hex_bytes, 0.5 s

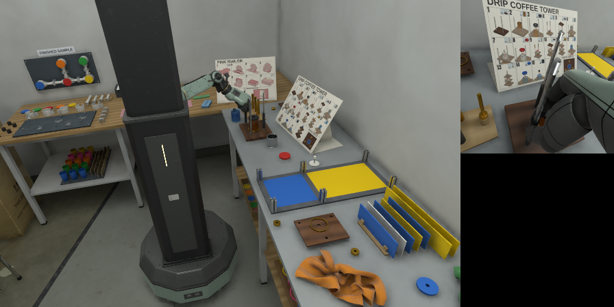R 35 758 1632, 18 92 34, 87 1 -48, 2, tips 20 40 148, 22 67 150, 8 54 76, -13 51 67. Base. Camera 885, -4 54 84, 100 7 0

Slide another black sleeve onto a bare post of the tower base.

7B48068AE800800800FED800800800800800800800800800800800800800800800
